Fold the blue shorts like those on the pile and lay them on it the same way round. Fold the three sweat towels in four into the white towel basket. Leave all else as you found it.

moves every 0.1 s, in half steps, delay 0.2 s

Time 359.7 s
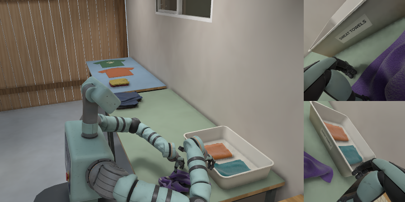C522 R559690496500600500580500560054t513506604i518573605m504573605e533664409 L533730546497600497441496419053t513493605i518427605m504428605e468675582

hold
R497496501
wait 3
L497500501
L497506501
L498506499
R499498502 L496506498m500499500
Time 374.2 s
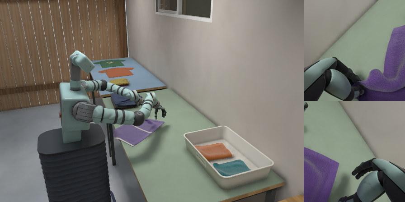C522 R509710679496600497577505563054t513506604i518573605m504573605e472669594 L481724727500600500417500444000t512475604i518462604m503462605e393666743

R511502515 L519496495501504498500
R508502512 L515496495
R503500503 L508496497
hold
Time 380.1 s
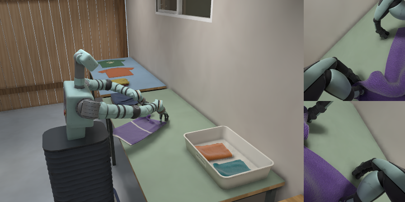C522 R516730700497600497559504581053t512506605i517573605m503573605e466671621 L487724727500600500416500445000t512475604i518462604m503462605e402667749

Rt500499499i500497500m500497500
Rt500501499i500494500m500495500
R496502494t500502499
Rt500504500i500495500m500495500
Rt501506500i500495500m500495500
Ri500495500m500495500
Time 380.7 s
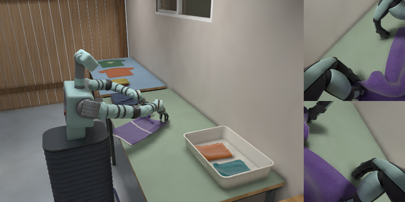C522 R516730700497600497558504581050t512506604i517569605m503570605e466671621 L487724727500600500416500445000t512475604i518462604m503462605e402667749

Rt500505500i500495500m500495500
Rt500505500i500495500m500495500
Rt500505500i500495500m500496500
Rt500505500i500495500m500496500
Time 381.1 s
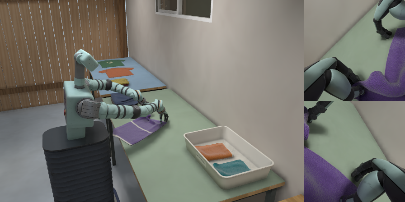C522 R516730700497600497559504581043t512510604i518567605m503565605e466671621 L487724727501600500416500445000t512475604i518462604m503462605e402667749

Rt500505500i500495500m500496500
Ri500495500m500496500
Rt501505500i500495500m500496500
Rt501505500i500495500m500496500
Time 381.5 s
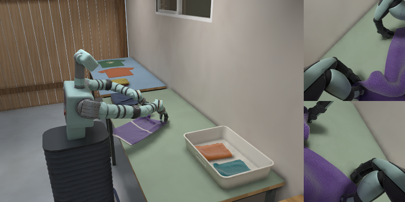C522 R516730700497600497559504581036t512513604i517563605m503560605e466671621 L487724727501600500416500445000t512475604i518462604m503462605e402667749

Rt501505500i500494500m500496500
Rt500506500i500494500m500496500
Ri500494500m500495500
Rt500506500i500494500m500495500
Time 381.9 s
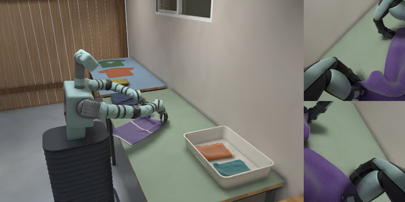C522 R516730700497600497559504581029t512515605i518559606m503555605e466671621 L487724727501600500416500445000t512475604i518462604m503462605e402667749

Rt500507500i500494500m500495500
Ri500493499m500495500
Rt501503499i500493499m500495500
Ri500494500m500495500
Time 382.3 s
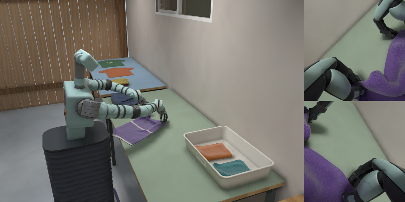C522 R516730700497600496558505581021t512518605i518552606m503550605e466671621 L487723727501600500416500445000t512475604i518462604m503462605e402667749

Ri500495500m500495500
Ri500495500m500495500
Ri500494499m500494500
R497502497i500494499m500494500
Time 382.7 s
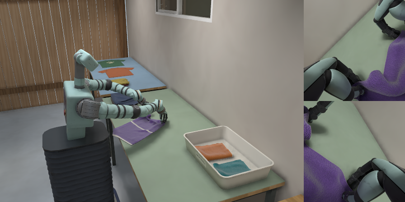C522 R516730700497600496558505581015t512518604i518546606m503545605e466671621 L487724727500600500416500445000t512475604i518462604m503462605e402667749

Rt501508499m500498498
R498502495t502520495i499489495m501495496
Rt503532489i498483491m501492494
Rt504533487i497483490m501491495
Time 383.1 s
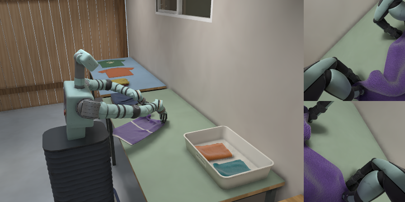C522 R516730700497600496558505581009t512518604i518540605m503539606e465671621 L487723727501600500416500445000t512475604i518462604m503462605e402667749

Rm501490495
R498502495i497484491
Rt504530488
Rt504531487i497483490
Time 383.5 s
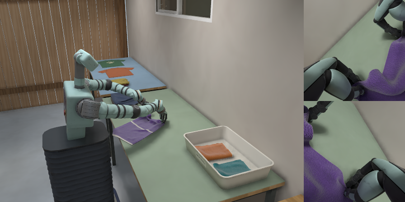C522 R516730700497600496558505581001t512524604i517537603m504538604e465671621 L487724727501600500416500445000t512475604i518462604m503462605e402667749

Rt504532487
Rt504533486
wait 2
R498494495m502489494 L499490497
R497482492 L497482497
R496472490 L497478497
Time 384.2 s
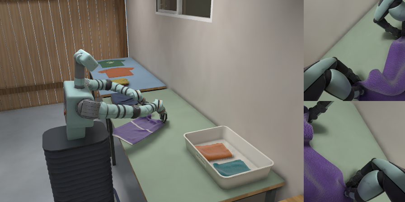C522 R516730700497600496558505581000t512524604i517536603m503538605e465671621 L487723727501600500416500445000t512475604i518462604m503462605e402667749

R494466489 L495474496
R494462489501502498500 L493470495500502500500
R494460487501504498500 L493470495
R493460484503504499500 L495468496501504498500
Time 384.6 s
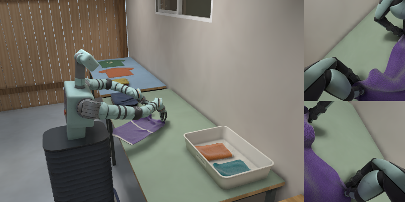C522 R516726699497600496559505581000t512524604i517536603m503539605e469672616 L487720727501600500416500445000t513475604i518462604m503462605e401665750

R494460483503504499500 L495468496503504499500
R493460480503506499500 L494468493502504501500
R494458478503506497500 L494466493500506500500
R495458476503506497500 L493466495501506498500
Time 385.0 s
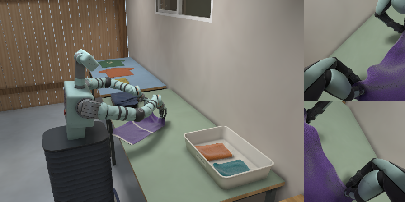C522 R515717696499600498561503579000t512524604i517536603m503539605e473671610 L486713726501600501415501447000t513475604i518462604m503462605e400662751

R495458474 L492466493501504498500
R496460472501504498500 L492466493500504500500
R494464472503506499500 L494466493502506501500
R494466472503506499500 L494468493
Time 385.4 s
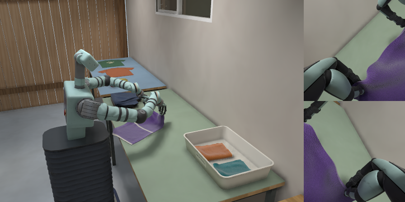C522 R514708691501600500564500577000t512524604i517536603m503539606e476671603 L485706725502600501413502451000t513475604i518462604m503462605e399658752

R496466472501504498500 L494470493501504498500
R496468472501504498500 L494474493501504498500
R496472472503504499500e510488476 L496476494500504500500
R497478475502504501500 L497476492500504500500
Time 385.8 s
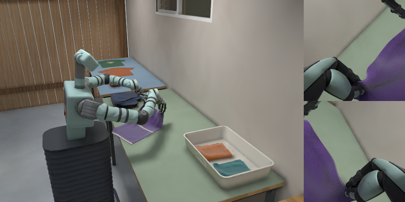C522 R514701685502600501567498574000t512524604i517535603m503539606e479670596 L484700724502600502411503454000t513475604i518462604m503462605e398655753

R497480480500504500500 L497480492
R497488486 L497488497
hold
hold
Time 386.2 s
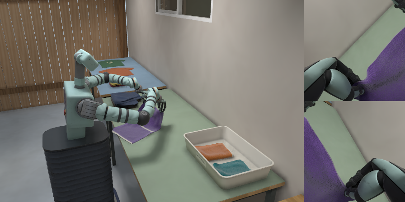C522 R513697680503600502570496572000t512524604i517535603m503539606e481668591 L483696723503600502410503456000t513475604i518462604m503462605e398653754

hold
hold
R498496499
R500496500
R500498500
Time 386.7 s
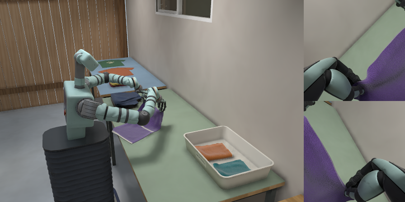C522 R513696680503600502570497572000t512524604i517535603m503539606e481668590 L483695723503600502410503456000t513475604i518462604m503462605e398653754

hold
hold
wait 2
R495486491 L496488494501504498500
R493476486503502499500 L493482491
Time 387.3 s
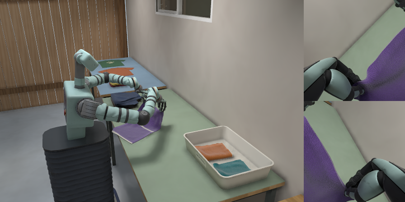C522 R514696680503600502570497572000t512524604i517535603m503539606e481668591 L483695723503600502410503456000t513475604i518462604m503462605e398653754

R491470485 L493476491501504498500
R490468483502504501500 L494474489499506497500
R490464483502504501500 L494472489
R490462481502502501500 L494470489498504499500
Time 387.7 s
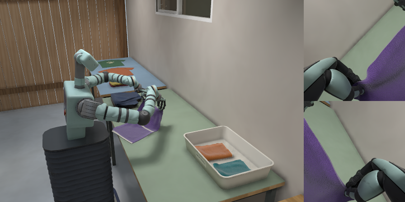C522 R512692678503600503571495571000t512524604i517535603m503539606e481666589 L482692722504600502409505459000t513474604i518462604m503462605e397651754

R491460479502504501500 L494468487499506497500
R489458480502504501500 L494466487499506497500
R489456480503504499500 L494464487499504497500
R489454478503504499500 L494462487499506497500
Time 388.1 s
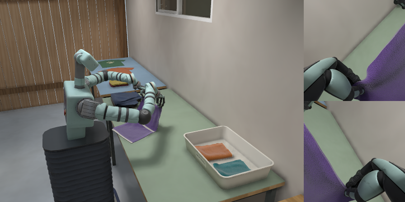C522 R510684674503600505573494568000t512524604i517535603m503539606e483663585 L481686719506600501408506462000t513474604i518462604m503462605e396648755

R491452479504504502500 L497460486499506497500
R491450479504504502500 L499456487499506497500
R493448480503504499500 L498456488499506497500
R493448480503504499500 L500456489500506496500
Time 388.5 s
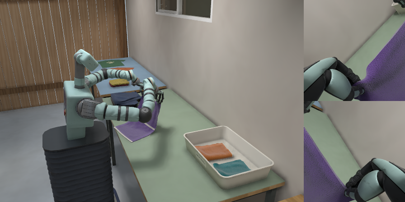C522 R509674670503600507575493566000t511524604i517535603m503539606e484658582 L481678717508600499406507466000t513474604i518462604m503462605e396645755

R495448481504504500500 L503454488500506496500
R497448481504504500500 L503452486499506497500
R499446482503504499500 L505450487499506497500
R501442481503504499500 L506446490498506495500
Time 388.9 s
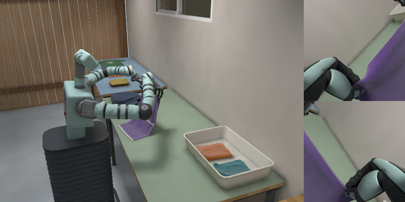C522 R508663666504599510577490563000t511524604i517535603m503539606e485652578 L482668714511599498405510470000t513474604i518461604m503462605e397641754

R500440483505504498500 L508444490498506495500
R500440483505504498500 L509442489500506496500
R502440484505502498500 L511442489499506493500
R504440484505502498500 L512442492499506493500
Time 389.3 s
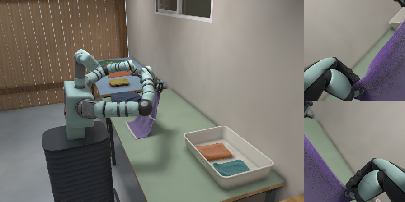C522 R508651663506599513579487561000t511524604i517535603m503539606e486645576 L484657712513599497404512475000t513474604i518461604m503462605e398636753

R506442485505504498500 L512444492498506495500
R505444487505504498500 L512446492500506496500
R507450488e498484504 L512452492500506496500
R507454488503502497500 L514456493498504495500
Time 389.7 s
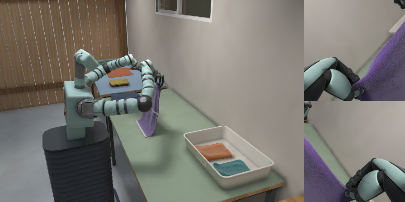C522 R510638660508598517580484558000t511524604i517536603m503539606e485638575 L487645711517598495404516479000t513474604i518461604m503462605e401632751

R509460493503502497500 L513462494
R511466494503502499500 L514466497499502497500
R517470496503502499500 L520468499500504496500
R522472500 L523472501
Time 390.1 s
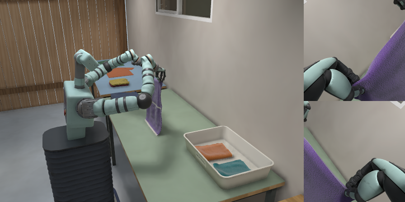C522 R512629658509598519580482557000t511525604i517536603m503539606e485633575 L491636709519598493403518481000t513474604i518461604m503462605e404628749

R527476502503500499500 L529474503499500497500
R533476505 L533476505499500497500
R535478505503500499500 L536480508499502497500
R534480507503502499500 L536480508499502497500
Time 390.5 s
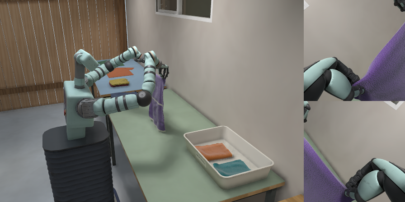C522 R518624659509597520581481556000t511525604i517536603m503539606e484631578 L497630710521597492403519483000t513474604i518461604m503462605e409627745

R534482507503502499500 L536482508t503469486
R534484507 L535484510499500497500
R531488508 L533486509
R529490508 L529490508
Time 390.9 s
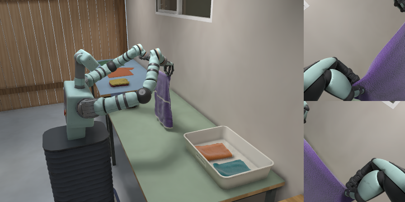C522 R527620661509597522581480555000t511525604i517536603m503539606e484628583 L506627713522597491403520483000t513474604i518461604m503462605e414626741

R527490507503500499500 L526492506
R522490505 L521492506
R510494502 L512494503
hold
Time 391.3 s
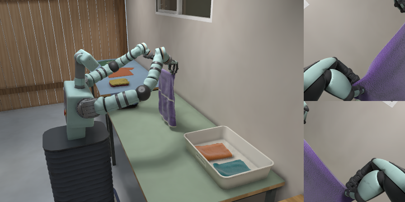C522 R534618663509597523581480555000t511525604i517536603m503539606e483626588 L513625715522597490403520483000t513474604i518461604m503462605e419625736

L496496498
hold
hold
hold
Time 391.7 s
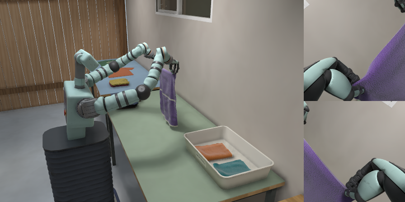C522 R535618663510597523581479555000t511525604i517536603m503539606e482626590 L514625715522597491404521483000t513474604i518461604m503462606e420625734

hold
hold
hold
hold
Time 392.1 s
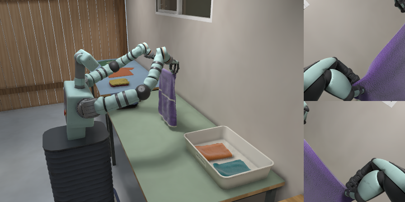C522 R535618663510597523581479555000t511525604i517536603m503539606e482626590 L514625715522597491404521483000t513474604i518461604m503462606e420625734

hold
hold
hold
hold
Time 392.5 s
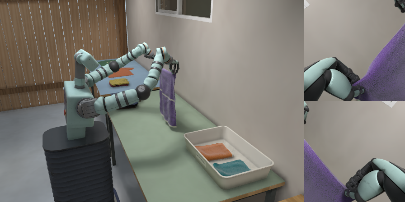C522 R535618663510597523581479555000t511525604i517536603m503539606e482626589 L514625715522597491404521483000t513474604i518461604m503462606e420625734

hold
hold
hold
hold
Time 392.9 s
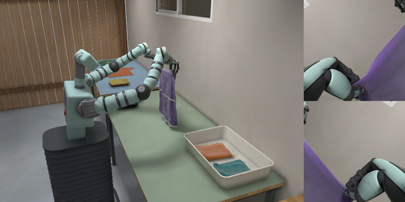C522 R535618663510597523581479555000t511525604i517536603m503539606e482626589 L514625715522597491404521483000t513474604i518461604m503462606e420625734

hold
hold
hold
hold
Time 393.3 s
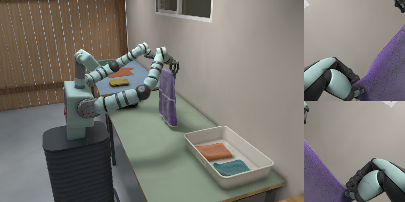C522 R535618663510597523581479555000t511525604i517536603m503539606e482626589 L514625715522597491404521483000t513474604i518461604m503462606e420625734

hold
hold
R494508498499500502500 L494506498497500501500
R493518497498500504500 L493516497497500503500
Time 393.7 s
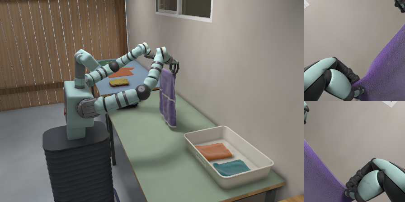C522 R535618663510597523581479555000t511525604i517536603m503539606e482626589 L514625715522597491404521483000t513474604i518461604m503462606e420625734

R491524496498500506500 L490522498498500504500
R487524495 L486526497498500504500
R481526492498500504500 L481528492498502506500
R478526491496500505500 L478526491
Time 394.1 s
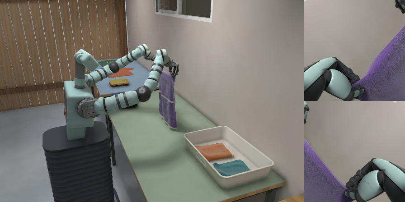C522 R534623663507597522582482555000t511525604i517536603m503539606e483628588 L513630715520597489403518483000t513474604i518461604m503462605e420626736

R474528489494500504500 L474526489500500504500
R468528489495500502500 L470526488501498507500
R465530486497500503500i497484490 L467530486501500507500
R465530486496500505500 L465530486502500505500
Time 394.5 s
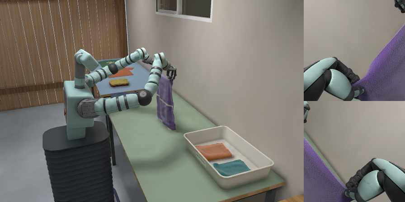C522 R529630661505598519582486555000t511525604i517535603m503539606e484632584 L508636713517598489403515483000t513474604i518461604m503462605e417630740

R463530485494500504500 L463530485501500507500
R463530485494500504500 L461530484501500507500
R460530486494500504500 L459530483501500507500
R459530483496500505500 L458532485500500506500
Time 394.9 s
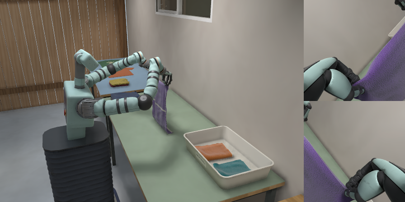C522 R521637658503599515583489555000t511524604i517535603m503539606e485636578 L500644710512599490402510483000t513474604i518461604m503462605e413632744

R459530483496500505500 L459532483500500506500
R459532483493500506500e500518483 L459530483501500507500
R459532483 L459530483501502507500
R461532484496500505500 L461532484500502506500
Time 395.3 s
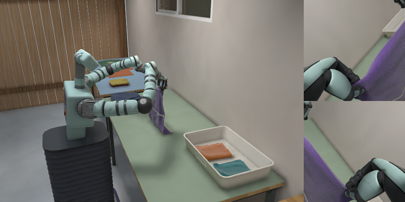C522 R513645655500599512583494555000t511524604i517535603m503539606e485639572 L492652706508599491402506482000t513474604i518461604m503462605e408634747

R460532486493500506500 L462534482501500507500
R461534484493498506500 L463536485501500507500
R465534486494498504500 L465534486501500507500
R467534486494500504500 L467534486501500507500
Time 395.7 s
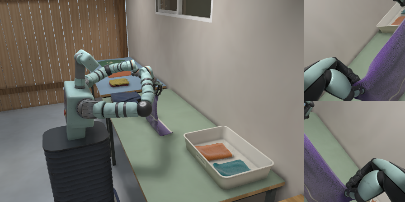C522 R504653651497600507583499556000t511524604i517535603m503539606e485642568 L483660703503600492401502483000t513474604i518461604m503462605e405636750

R467534486494500504500 L468534487501500507500
R468534489494500504500 L468534487501500507500
R470532490495500502500 L470532488501502507500
R472530489495500502500e499520493 L472532489501502507500
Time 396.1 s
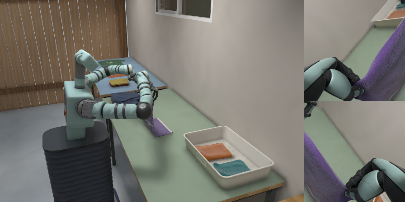C522 R497662648494600503583503556000t511524604i517535603m503539606e485644564 L476668700499600493402497483000t513474604i518461604m503462605e402638751

R474530489494500504500 L474528489502500505500
R476528490 L476526490502500505500
R480526492497500503500 L478526491
R481522492495498502500 L482524491500500504500
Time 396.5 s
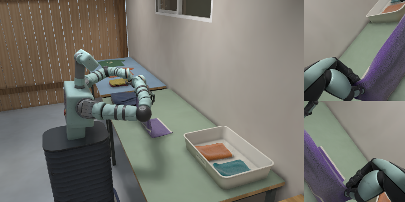C522 R491669646492600499583507556000t511524604i517535603m503539606e484647562 L470676697494600495402493483000t513474604i518461604m503462605e401639752

R481520492 L483520493502500505500
R485516494497500501500t505533485 L485516494
R491506496 L490508494
L494500498499500502500
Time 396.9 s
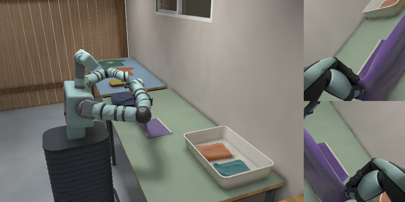C522 R487675644491600497582509556000t511524604i517535603m503539606e484649561 L466682696491600496402490483000t513474604i518461604m503462605e401641753

hold
hold
R498498499
hold
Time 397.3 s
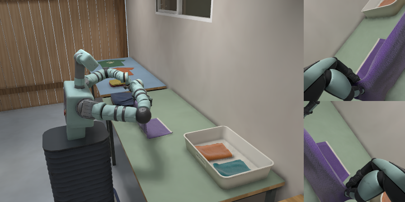C522 R487676644491599496582510556000t511524604i517535603m503539606e484649561 L466683695490599495402490483000t513474604i518461604m503462605e401642753

hold
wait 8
R506504502498500504500 L504504502
R511512505498500506500 L509512504501500503500
R517518507498500504500 L516518504500500504500
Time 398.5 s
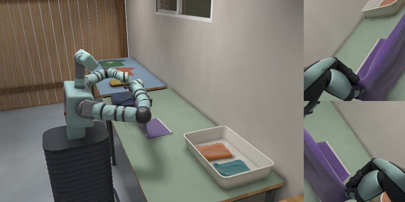C522 R487676644490599496582510556000t511524604i517535603m503539606e484649561 L466683696490599496402490483000t513474604i518461604m503462605e401642753

R519520508498500504500 L517520505498500504500
R521524506498500506500 L517522507498500506500
R523526507498500506500 L518524509498500506500
R524526510498500504500 L520526508498500506500
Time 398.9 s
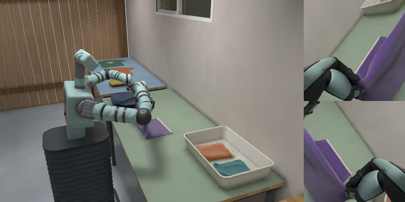C522 R491681646486599494582515556000t511524604i517535603m503539606e484652563 L470687697487599495402486483000t513474604i518461604m503462605e402645752

R526528511498500504500e498534516 L522526509498500506500
R528530511498500506500 L524528510498500506500
R530534510498500506500 L524530510498500504500
R532534511498500506500 L526530511498500504500
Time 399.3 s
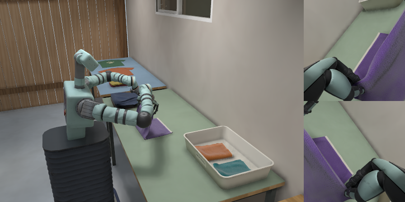C522 R497688648482598492581519555000t511524604i517535603m503539606e484658566 L474694699482598493403481483000t513474604i518461604m503462605e405649750

R533534514498500506500 L526530511498500506500
R535536514498502504500 L526530511498500506500
R534536512498500504500 L528528511498500504500
R534536512498500504500 L529528509498500504500
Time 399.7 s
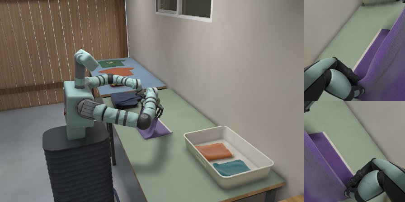C522 R505696652477597490580525555000t511524604i517535603m503539606e483663570 L481701702478597491404476484000t513474604i518461604m503462605e408654748

R536536512498500504500 L529528509498500504500
R534538512498500504500 L528528511498500504500
R533536514 L528526511498500504500
R532536513501500503500 L528524511498500504500
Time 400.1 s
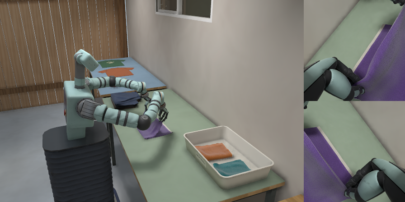C522 R513705655473596489579529554000t511524604i517535603m503539606e482667576 L487708704474596490405473484000t513474604i518461604m503462605e412658744

R532534513498500504500 L526524511498500504500
R530532510498500504500 L526524511498500504500
R529530509498500504500 L524522510498500504500
R526528511 L523520507
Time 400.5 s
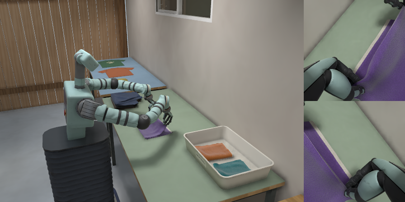C522 R520714658469594487578532554000t511524604i517535603m503539606e481670584 L494715707470595488406469485000t513474604i518461604m503462605e416662740

R524526510499500502500 L523518507499500502500
R521524506499500502500 L520516508498500504500
R519522508499500502500 L519514508
R517518507499500502500 L515512506499500502500
